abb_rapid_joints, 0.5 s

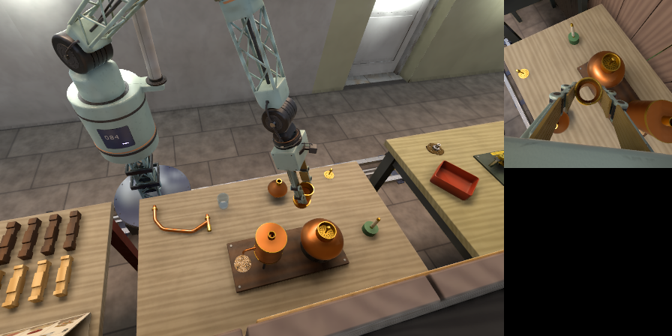R joints -51 49 106 1 1 0, 603 700 237, 27 33 -91, 77 -63 0, 58. Torso joints 223. Base. Camera 1067 343 1027, -60 19 -78, 24 97 5
MoveAbsJ [-50.7,48.5,105.7,0.5,0.7,-0.5], vmax, fine, tool0;
g_MoveTo 58.1;
Set_torso [223.0];
Set_base [0.0,0.0,0.0];

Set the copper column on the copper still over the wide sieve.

MoveAbsJ [-47.8,49.3,92.4,0.0,12.8,0.3], vmax, fine, tool0;
g_MoveTo 53.5;
Set_base [0.0,0.1,0.0];
